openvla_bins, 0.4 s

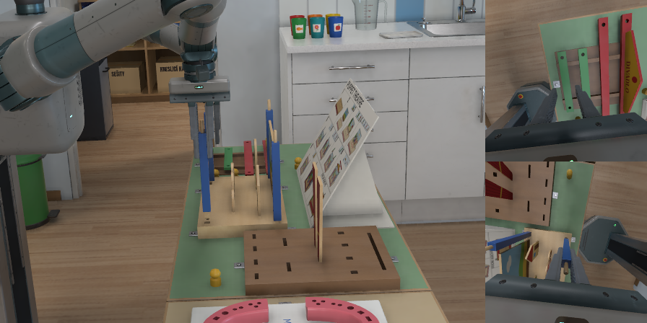R -87 -21 1635, 4 95 31, -100 4 0, 17. L -103 -63 2154, 4 95 31, 100 -4 0, 46. Base. Camera 660, -4 -95 -31

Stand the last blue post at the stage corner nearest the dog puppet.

128 136 131 128 128 128 0 128 128 128 128 128 128 92 128 128 128
